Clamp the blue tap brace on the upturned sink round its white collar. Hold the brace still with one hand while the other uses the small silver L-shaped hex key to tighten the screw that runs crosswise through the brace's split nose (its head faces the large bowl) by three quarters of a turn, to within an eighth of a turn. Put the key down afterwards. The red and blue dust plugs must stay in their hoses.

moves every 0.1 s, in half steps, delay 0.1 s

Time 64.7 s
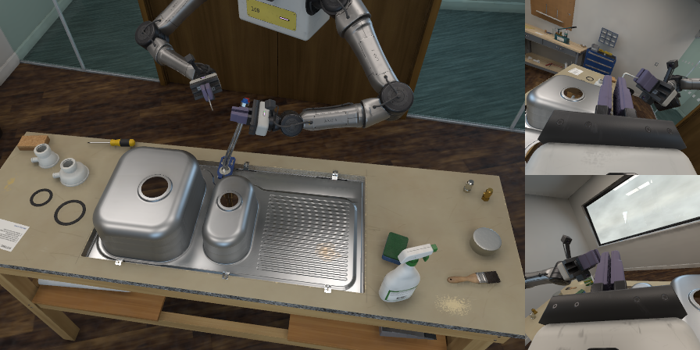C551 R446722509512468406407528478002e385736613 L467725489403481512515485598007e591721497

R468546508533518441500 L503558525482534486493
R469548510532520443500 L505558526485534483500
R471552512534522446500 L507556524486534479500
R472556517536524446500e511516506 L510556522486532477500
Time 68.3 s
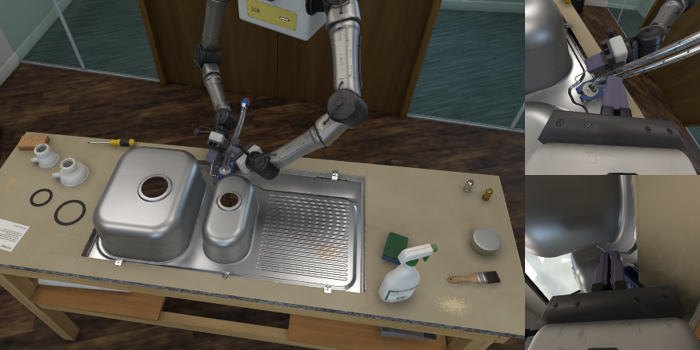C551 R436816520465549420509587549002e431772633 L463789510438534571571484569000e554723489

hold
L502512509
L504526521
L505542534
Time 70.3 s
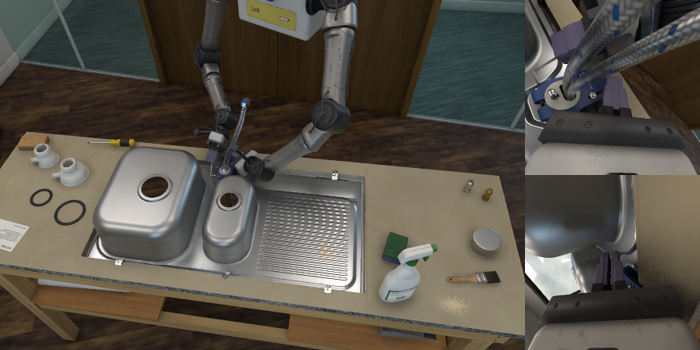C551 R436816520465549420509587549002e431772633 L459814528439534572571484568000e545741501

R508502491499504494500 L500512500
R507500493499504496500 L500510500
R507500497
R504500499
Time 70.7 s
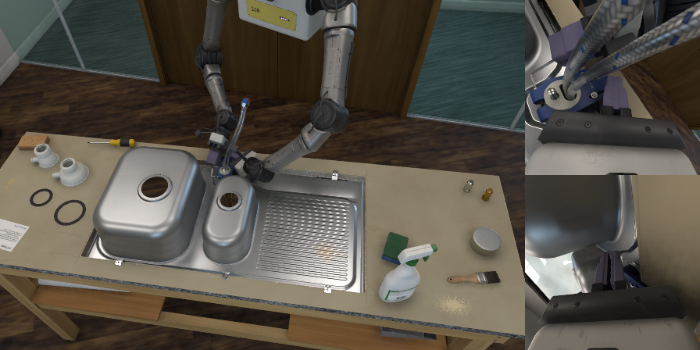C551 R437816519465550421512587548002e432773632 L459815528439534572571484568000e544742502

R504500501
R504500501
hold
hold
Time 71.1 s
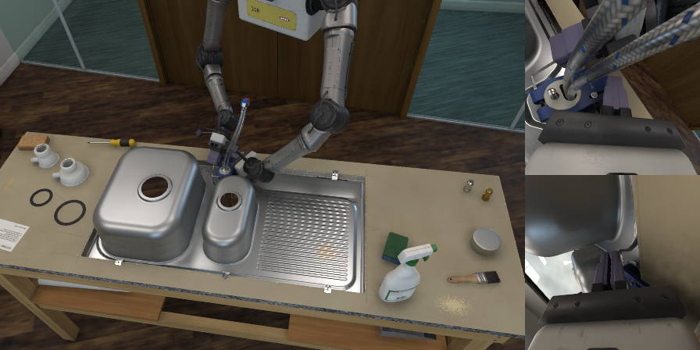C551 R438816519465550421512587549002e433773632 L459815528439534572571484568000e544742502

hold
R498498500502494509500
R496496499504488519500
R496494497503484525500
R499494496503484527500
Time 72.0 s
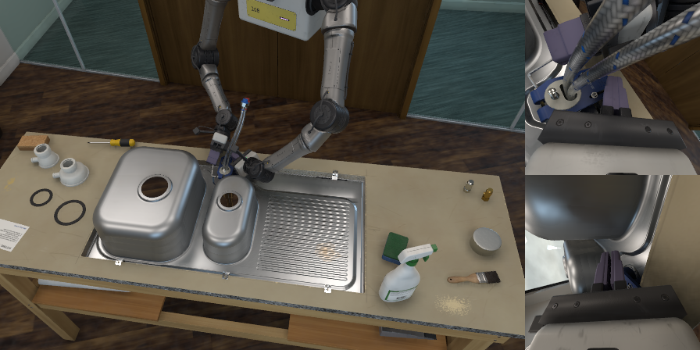C551 R437814518465544417480583552002e428771631 L459815528439534572571484568000e544742502

R506500499
R506500499
hold
R502498500
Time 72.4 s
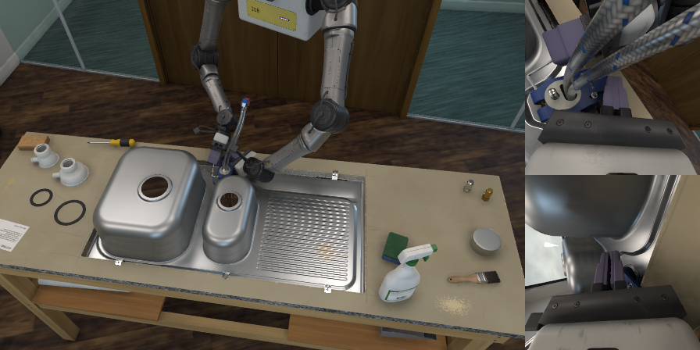C551 R438814518465543417479583552002e428771630 L459815528439534572571484568000e544742502

hold
R500498498498500498500
R500500500499506487500
R499504504496512479500
R501506504495514474500
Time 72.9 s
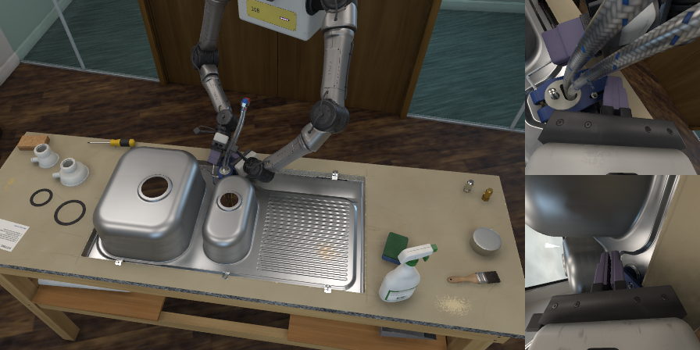C551 R438814518465545418486584552002e430772631 L459815528439534572571484568000e544742502

R501508504495514474500
R501506504495514474500
R501506504497514477500
R501504504497508485500
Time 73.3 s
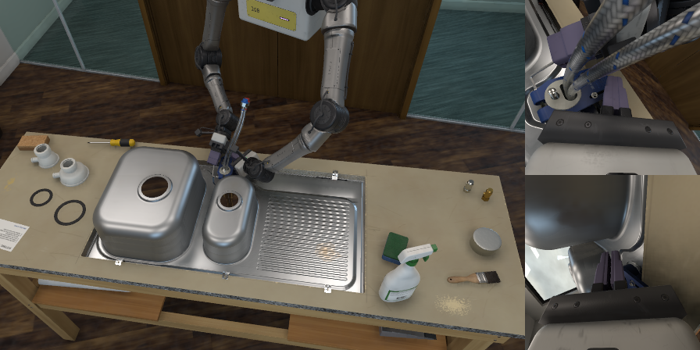C551 R438815519465549420507587549002e433773632 L459815528439534572571484568000e544742502

R502502502
R502502502500500500500
hold
hold
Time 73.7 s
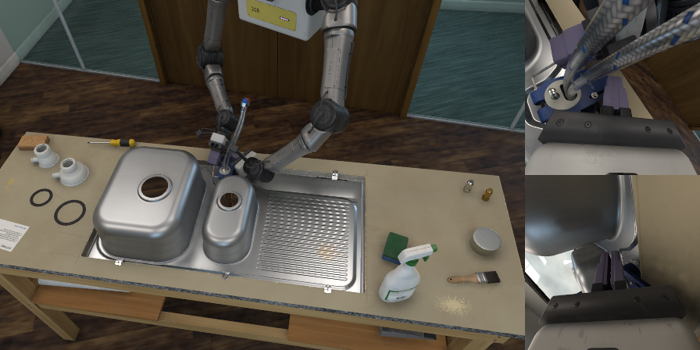C551 R438816519465550420512587549002e434773632 L459815528439534572571484568000e544742502

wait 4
R504500503
hold
R506500501
hold
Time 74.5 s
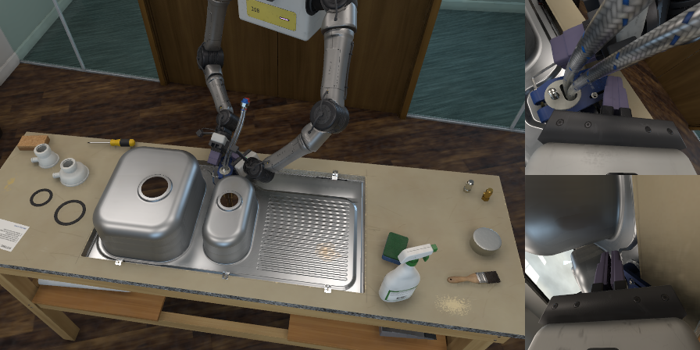C551 R439816519465549421512587549002e434773632 L459815528439534572571484568000e544742502

R504502501
hold
hold
R503496496515500497500
R501490494530500494500
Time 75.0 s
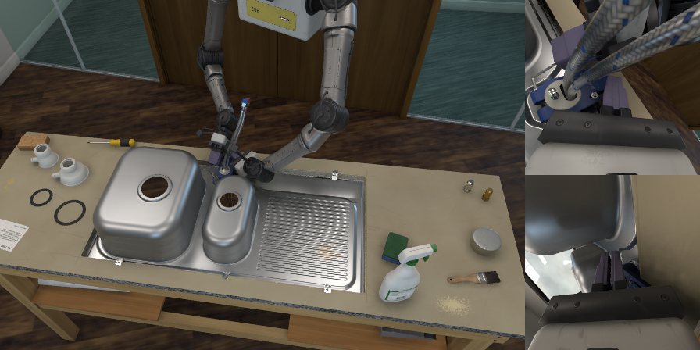C551 R439816519465553422513585552003e433773631 L459815528439534572571484568000e544742502

R502488492534500493500
R502490490534500495500
R502490490536500495500
R500490488536500493500
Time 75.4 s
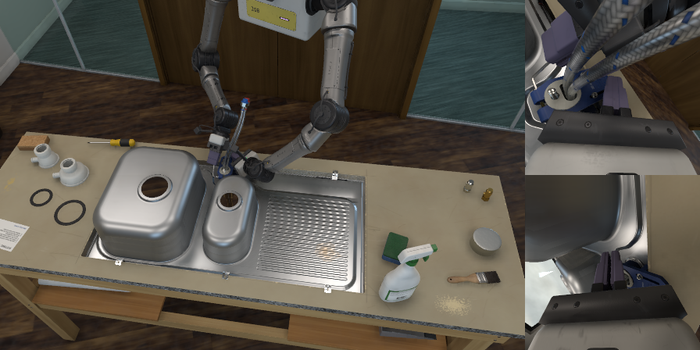C551 R438813517468574441516566574003e429770623 L459815528439533572571484568000e544742502

R500492488536500493500
R500492488534500495500
R500494488534500495500
R500494488534500493500
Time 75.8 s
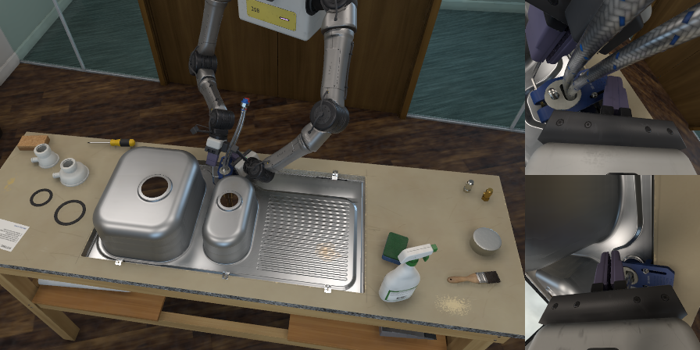C551 R438811514471587459518547586002e428767612 L459815528439533572571484568000e544742502

R500494488536500493500
R501496486536500495500
R501496486534500495500
R500498488534500493500
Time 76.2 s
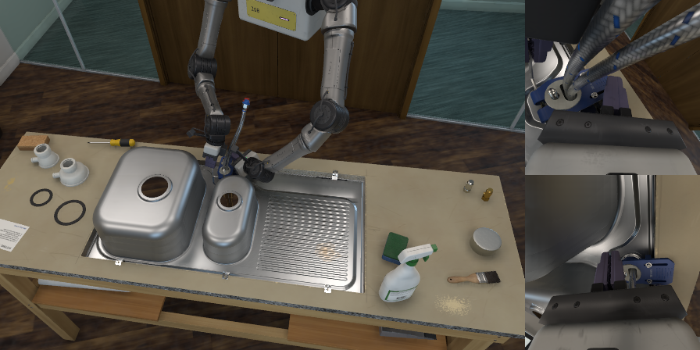C551 R438810511475595483520522595002e430762599 L459815528439533572571484568000e544742502

R501500486534500493500
R500500488532500494500
R497500493519500498500
R496500499506500499500
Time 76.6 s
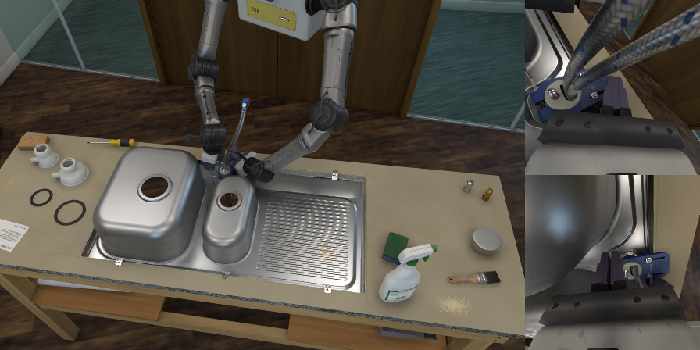C551 R437810509479598504520500598002e433757587 L459815528439533572571484568000e544742502

R493500503
R489500502
R491500502
R496500501498500500500
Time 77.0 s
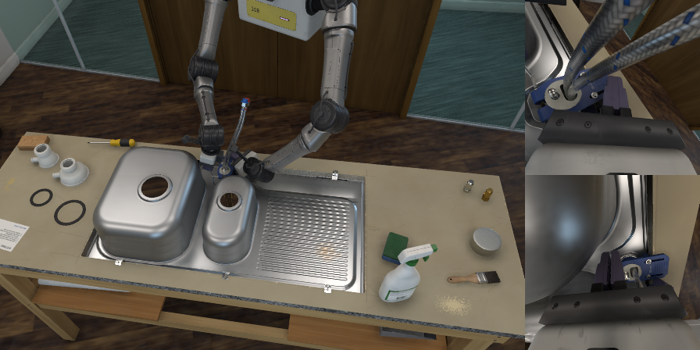C551 R435810509479598504520500598002e432756588 L459815528439534572571484568000e544742502

R499502506487498501500
R500502512473496505500
R501504516466494507500
R501504513466492507500
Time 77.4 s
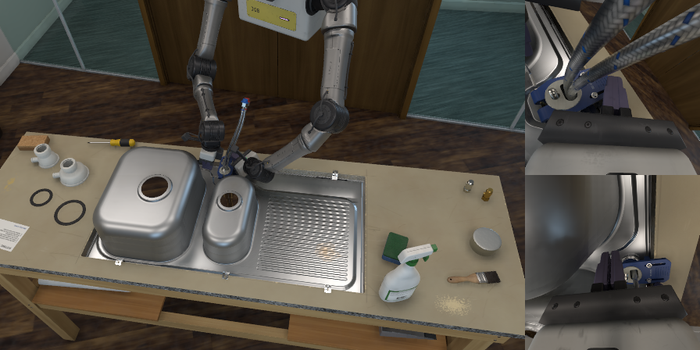C551 R435810511476596487517517597002e429761597 L459815528439534572571484568000e544742502

R504504511466490507500
R501504513465490509500
R501504513465490509500
R504506511467490510500
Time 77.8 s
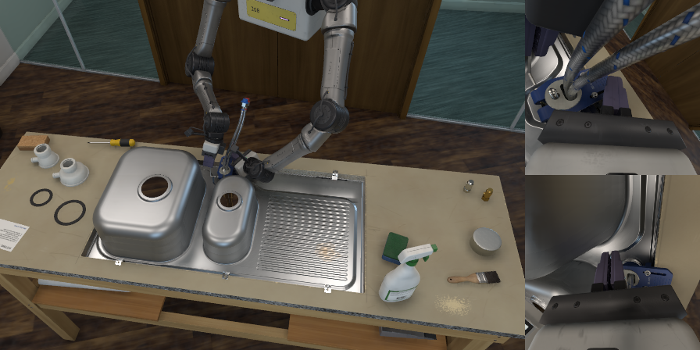C551 R436811514472587459507545589002e425765609 L459815528439534572571484568000e544742502

R504506511467490512500
R504506511465490513500
R502506511465490513500
R504506509467490514500
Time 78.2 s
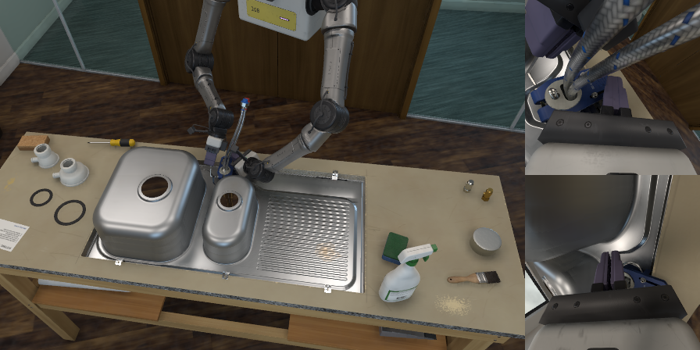C551 R436812516468573439497563577002e424768620 L459815528439534572571484568000e544742502

R504508509469490514500
R504508509466492515500
R504508509466492517500
R506508509470492516500e517510528
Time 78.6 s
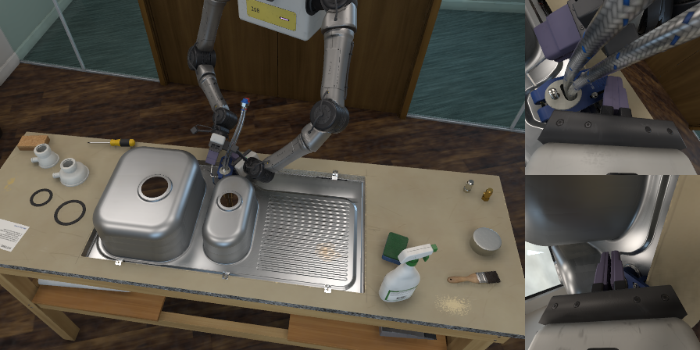C551 R437813517466552422485579559002e427771629 L459815528439534572571484568000e544742502

R503506505481496510500
hold
R500500500498500500500
hold
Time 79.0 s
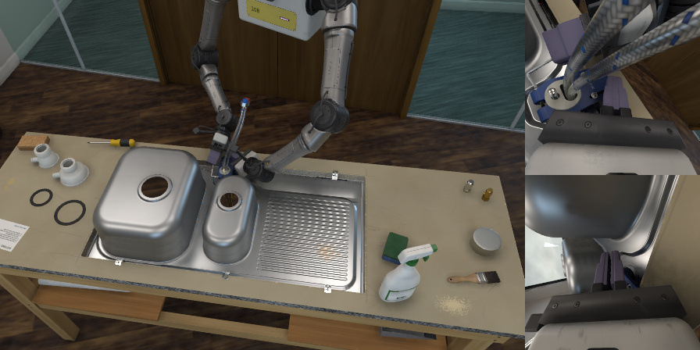C551 R438814518465543417480583552002e428771631 L459815528439534572571484568000e544742502

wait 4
R500500498
hold
hold
hold
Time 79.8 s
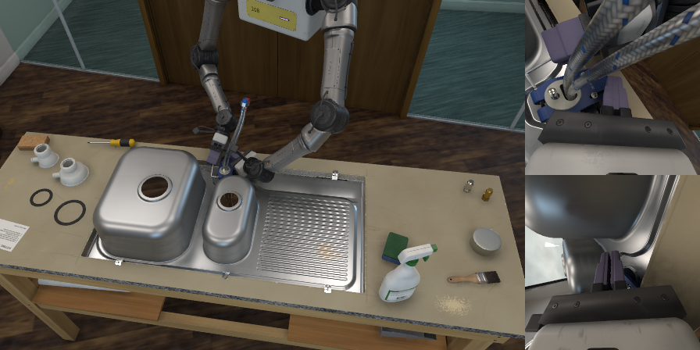C551 R437814518465543417480583552002e428771631 L459815528439534572571484568000e544742502

R504500501500498500500
R506502501500496498500
hold
R504500501
hold
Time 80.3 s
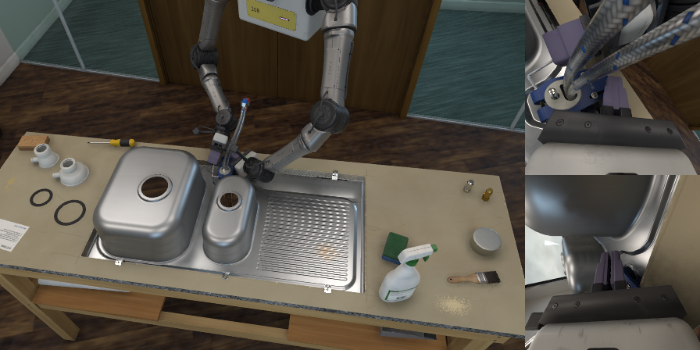C551 R438814518467544416480583552002e428771631 L459815528439534572571484568000e544742502

R502498498
R502498498
R502498498500500498500
R502500500498506489500
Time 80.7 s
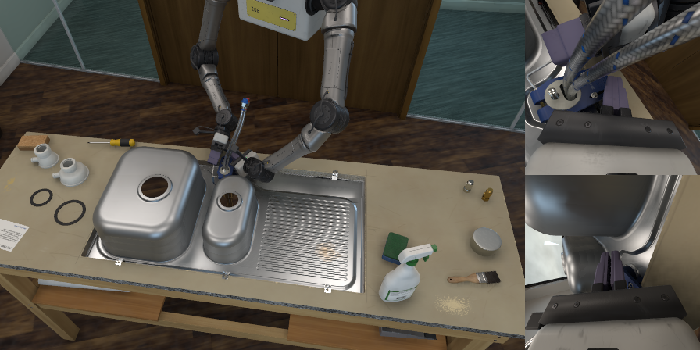C551 R438814518467544417480583552002e428771630 L459815528439534572571484568000e544742502

R501504504496512479500
R501506504495514474500
R501508504497514475500
R501508504497514475500
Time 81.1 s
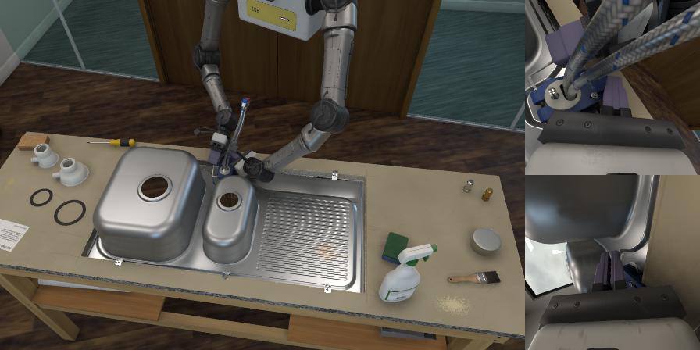C551 R438815518467548419502586550002e431772631 L459815528439534572571484568000e544742502

R501506504497514477500
R501504504497510485500
R502504502
hold
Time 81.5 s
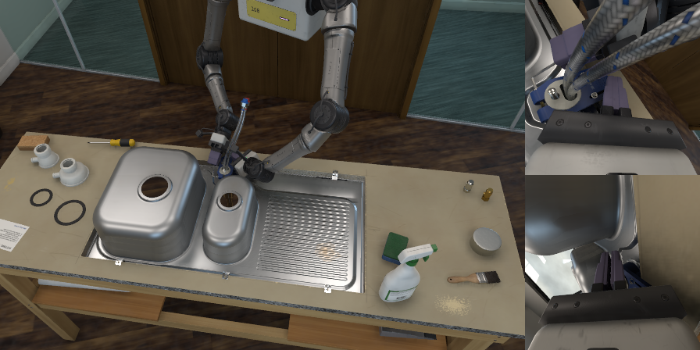C551 R439816519466550420513587548002e433773632 L459815528439534572571484568000e544742502

hold
R502500500
hold
hold
R502502500
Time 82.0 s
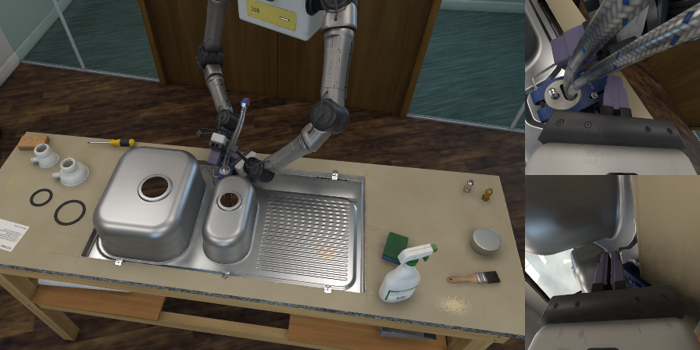C551 R439816519466549420512587548002e434773632 L459815528439534572571484568000e544742502

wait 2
R501496496515500497500
R499490494529500496500
R500488490536498493500
R500490490536500493500
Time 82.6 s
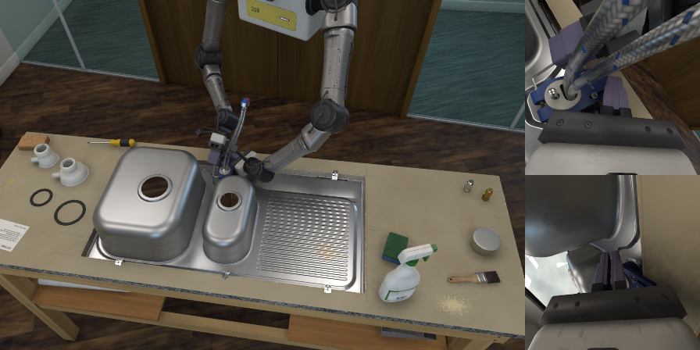C551 R439815518467561427514579560003e429771627 L459815528439534572571484568000e544742502

R500490490534500495500
R500492490534500495500
R500492490534500495500
R500492488534500495500
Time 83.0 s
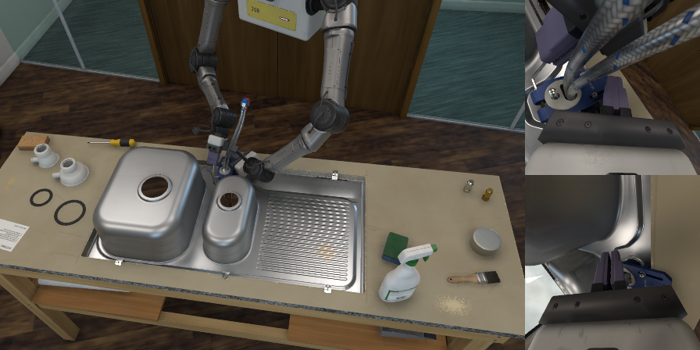C551 R438812516471580448518558580003e427769617 L459815528439533572571484568000e544742502

R500494488534500493500
R499494487536500493500
R499496487534500495500
R500496488534500495500
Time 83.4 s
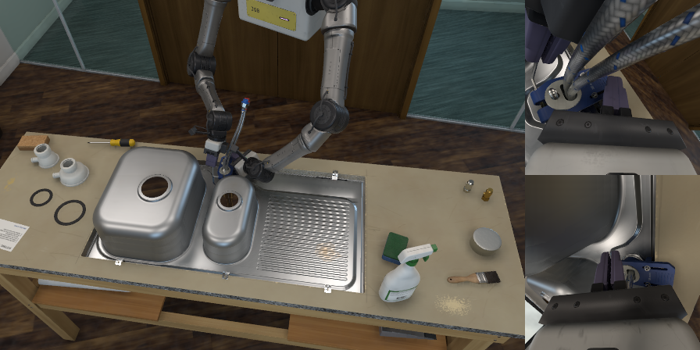C551 R438811513475592471519535592003e428765605 L459815528439534572571484568000e544742502

R499498487534500495500
R499498487534500493500
R499500487534500493500
R499500487532500494500
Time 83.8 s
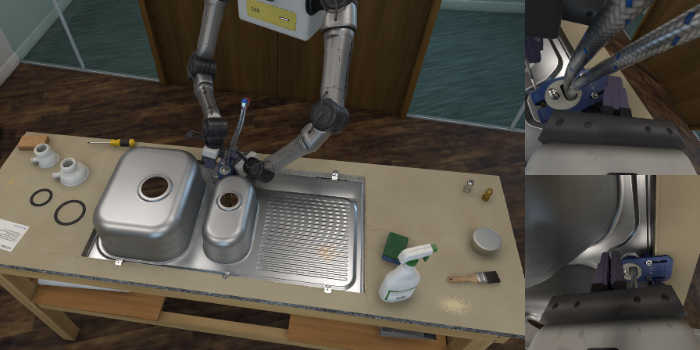C551 R437810510479598495520509598002e430759592 L459815528439534572571484568000e544742502

R497500493521500498500
R496500499
R491500504
R489500504
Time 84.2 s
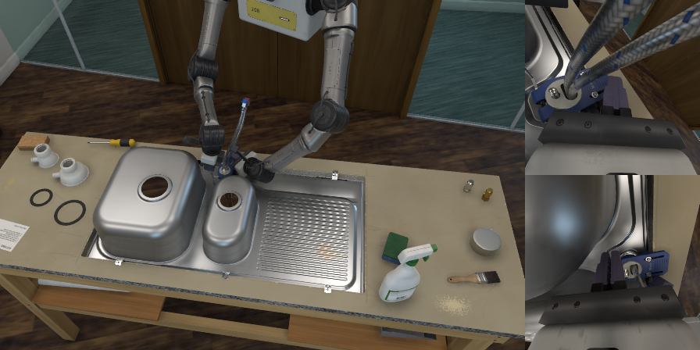C551 R437810509480598504520500598002e431756587 L459815528439534572571484568000e544742502

hold
R498500500498500500500
R497502505485498501500
R498502512473496505500
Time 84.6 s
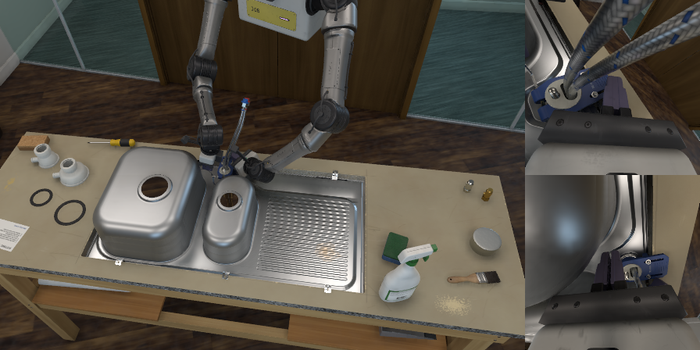C551 R436810509480598503520501598002e430757590 L459815528439534572571484568000e544742502

R501504516466494507500
R501502513464492507500
R501504513466490507500
R501504513465490509500
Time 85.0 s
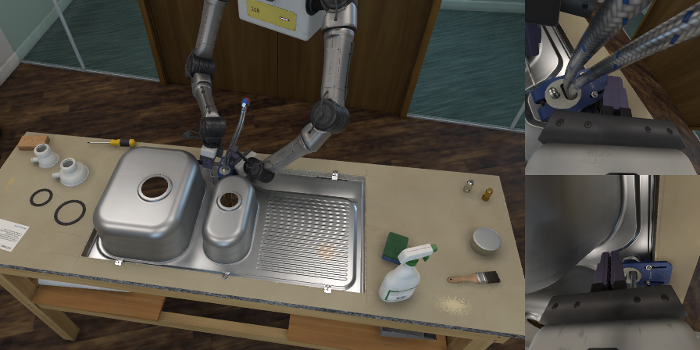C551 R435810512476594474513529595002e426763603 L459815528439534572571484568000e544742502

R504506511465490509500
R504506511465490509500
R504506511467490512500
R502506511467490514500
